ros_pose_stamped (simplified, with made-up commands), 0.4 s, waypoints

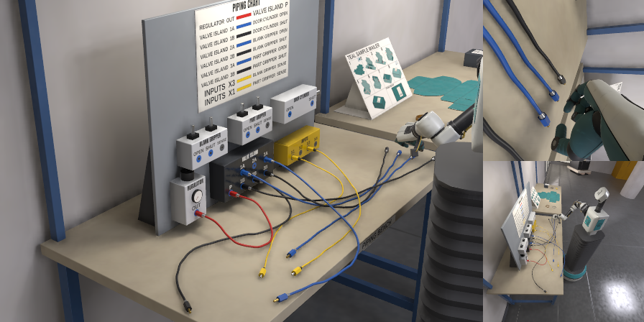R 226 -629 40, -26 -64 -73, 93 -38 0, 10, tips 18 29 106, 17 65 107, 7 43 74, -10 40 66, -21 39 59. Base. Camera 175 1663 963, 27 -88 -40, -96 -29 -1
pose: {position: {x: 0.2262, y: -0.6288, z: 0.0397}, orientation: {x: 0.772, y: 0.517, z: -0.307, w: 0.207}}
gripper: {position: 0.0104}
thumb: {thumb_x: 0.0176, thumb_y: 0.0289, thumb_z: 0.1061}
index: {index_x: 0.0175, index_y: 0.0653, index_z: 0.1074}
middle: {middle_x: 0.0067, middle_y: 0.0433, middle_z: 0.0737}
ring: {ring_x: -0.0097, ring_y: 0.0403, ring_z: 0.0657}
little: {little_x: -0.0211, little_y: 0.0394, little_z: 0.0593}
base: {forward: 0.0000, left: 0.0000, turn_left: 0.000}

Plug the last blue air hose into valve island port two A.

pose: {position: {x: 0.2213, y: -0.6356, z: 0.0122}, orientation: {x: 0.787, y: 0.532, z: -0.257, w: 0.178}}
gripper: {position: 0.0067}
thumb: {thumb_x: 0.0175, thumb_y: 0.0317, thumb_z: 0.1052}
index: {index_x: 0.0177, index_y: 0.0611, index_z: 0.1066}
middle: {middle_x: 0.0066, middle_y: 0.0437, middle_z: 0.0729}
ring: {ring_x: -0.0097, ring_y: 0.0403, ring_z: 0.0652}
little: {little_x: -0.0217, little_y: 0.0394, little_z: 0.0595}
